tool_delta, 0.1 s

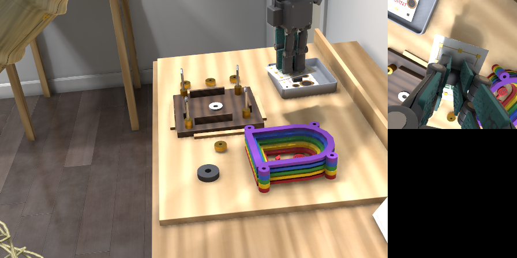R 171 485 1002, 0 100 0, 33 0 -95, 15. Camera 640, -4 54 84, 100 8 0

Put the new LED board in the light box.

R455473497500500508485
